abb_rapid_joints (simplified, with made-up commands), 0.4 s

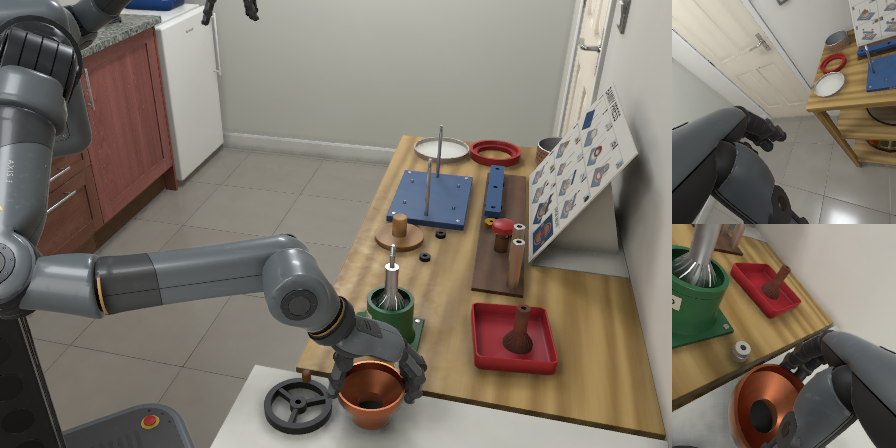R joints -28 44 25 103 50 -53 2, 380 -619 62, 2 0 -100, 95 -30 1, 89, tips 16 -12 122, 28 94 125, 6 93 124, -16 88 121. L joints 25 64 1 129 60 -98 40, 525 303 375, 0 0 -100, -100 0 0, 96, tips 17 13 122, 29 -106 123, 6 -107 125, -18 -107 121. Torso joints 753. Camera 27 -1182 705, 40 77 -50, 88 -47 -1
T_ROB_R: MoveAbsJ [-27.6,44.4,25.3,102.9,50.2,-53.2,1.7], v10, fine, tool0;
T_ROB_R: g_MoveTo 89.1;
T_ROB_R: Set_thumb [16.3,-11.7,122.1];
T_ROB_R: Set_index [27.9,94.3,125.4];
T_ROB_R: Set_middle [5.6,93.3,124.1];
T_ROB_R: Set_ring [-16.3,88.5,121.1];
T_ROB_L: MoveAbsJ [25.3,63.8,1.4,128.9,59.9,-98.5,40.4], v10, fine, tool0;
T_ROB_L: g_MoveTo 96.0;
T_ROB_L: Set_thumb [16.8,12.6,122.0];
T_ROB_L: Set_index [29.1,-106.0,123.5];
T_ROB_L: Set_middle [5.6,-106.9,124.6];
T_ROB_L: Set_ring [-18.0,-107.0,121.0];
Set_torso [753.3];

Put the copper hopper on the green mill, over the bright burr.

T_ROB_R: MoveAbsJ [-28.8,45.0,27.3,105.6,50.9,-54.9,2.7], v50, fine, tool0;
T_ROB_R: g_MoveTo 74.0;
T_ROB_R: Set_thumb [17.4,7.4,127.1];
T_ROB_R: Set_index [28.0,89.3,126.2];
T_ROB_R: Set_middle [5.6,80.2,123.3];
T_ROB_R: Set_ring [-15.7,87.0,121.1];
T_ROB_L: MoveAbsJ [25.1,63.8,1.6,128.9,59.9,-98.4,40.4], v10, fine, tool0;
